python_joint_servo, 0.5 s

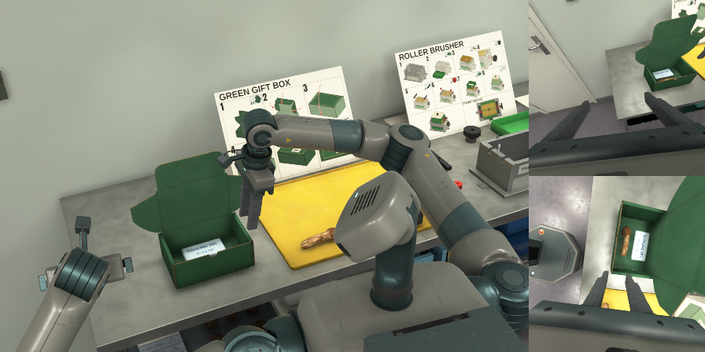R joints 99 4 -77 87 -86 96 -13, 578 124 1001, 9 14 -99, 99 13 10, 40. L joints -40 74 97 144 -87 96 38, 376 494 1101, 76 5 -64, 4 -100 -3, 128. Torso joints 583. Base. Camera -633 371 1947, 81 -20 -56, -26 -96 -5
right.servo_j([1.723, 0.065, -1.338, 1.516, -1.505, 1.670, -0.233])
right.gripper.move(0.040)
left.servo_j([-0.700, 1.299, 1.686, 2.509, -1.522, 1.668, 0.666])
left.gripper.move(0.128)
torso.move(0.583)
base.move(0.000, 0.000, 0.000)

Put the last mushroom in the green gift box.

right.servo_j([1.655, 0.364, -1.353, 1.787, -1.545, 1.662, -0.285])
left.servo_j([-0.700, 1.297, 1.686, 2.508, -1.522, 1.669, 0.664])
